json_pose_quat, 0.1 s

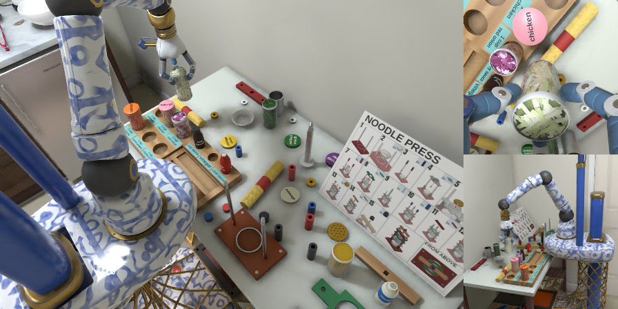R 412 308 238, 1 0 -100, 98 18 1, 46, tips 0 -31 146, 27 16 146, -27 15 146. Base. Camera 41 -524 878, 34 54 -77, 77 -63 -10
{"arm": {"position": [0.412, 0.308, 0.238], "rotation": [0.005, 0.641, 0.767, 0.002], "gripper": 0.046, "thumb": [0.000, -0.031, 0.146], "index": [0.027, 0.016, 0.146], "middle": [-0.027, 0.015, 0.146]}, "base": [0.000, 0.000, 0.000]}

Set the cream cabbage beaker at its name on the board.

{"arm": {"position": [0.388, 0.358, 0.250], "rotation": [0.003, 0.641, 0.768, 0.003], "gripper": 0.031, "thumb": [0.000, -0.019, 0.142], "index": [0.011, 0.005, 0.139], "middle": [-0.011, 0.007, 0.140]}}
